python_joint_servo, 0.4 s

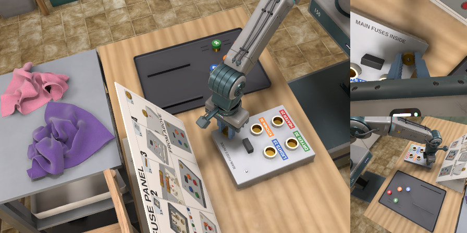R joints -19 57 10 62 -9 62 0, 669 265 54, 0 0 -100, 47 -88 0, 23. Torso joints 480. Camera 906 787 999, -11 -55 -83, -93 34 -11
arm.servo_j([-0.324, 0.987, 0.173, 1.084, -0.162, 1.080, 0.008])
arm.gripper.move(0.023)
torso.move(0.480)

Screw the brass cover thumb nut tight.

arm.servo_j([-0.424, 0.980, -0.025, 1.085, 0.024, 1.076, 0.820])
arm.gripper.move(0.000)
